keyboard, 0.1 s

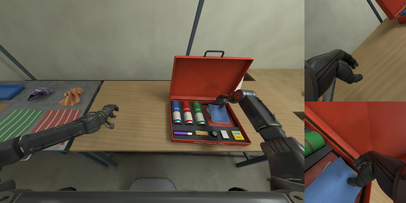R 478 566 463, 0 100 -5, 5 5 100, 36, tips 13 15 105, 18 64 106, 4 64 105, -10 64 102, -23 66 92. L -228 528 364, 6 94 33, -17 34 -93, 24, tips 13 -21 105, 17 -58 105, 4 -58 105, -10 -58 102, -23 -60 92. Base. Head 0 49. Camera 636, 0 75 66, 100 0 0

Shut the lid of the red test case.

R> d1 r3 w1 i1 L> x1
